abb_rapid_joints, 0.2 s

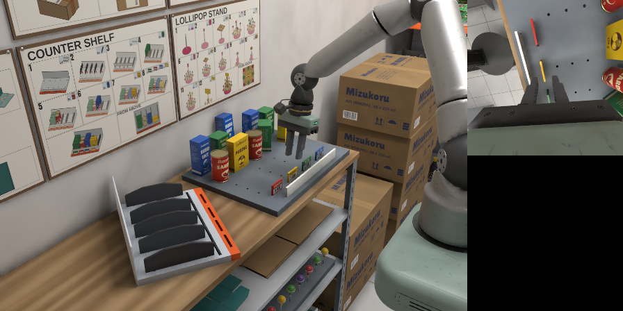R joints 57 43 50 108 -31 47 -76, 511 -128 100, 2 16 -99, 99 -11 0, 26. Torso joints 578. Base. Camera -77 885 688, 56 -69 -45, -79 -61 -3
MoveAbsJ [57.0,43.2,50.2,107.9,-31.2,47.1,-76.5], vmax, fine, tool0;
g_MoveTo 26.2;
Set_torso [578.4];
Set_base [0.0,0.0,0.0];

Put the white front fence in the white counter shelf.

MoveAbsJ [61.6,43.0,49.5,110.3,-34.1,46.5,-81.6], vmax, fine, tool0;
